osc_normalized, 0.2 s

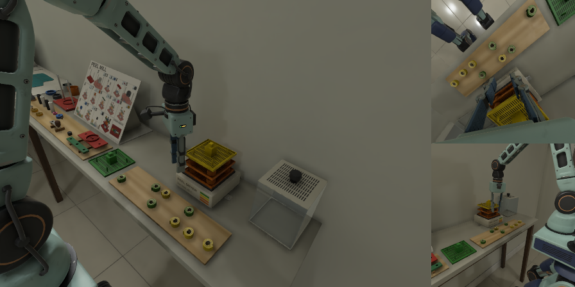R 445 48 953, 1 0 -100, 42 91 0, 39. Base. Camera 43 -376 1401, 69 49 -54, 62 -78 8

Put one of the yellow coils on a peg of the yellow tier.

[-0.113, 0.082, -0.247, -0.007, -0.003, -0.173, 0.43, 0.000, 0.000, 0.000]
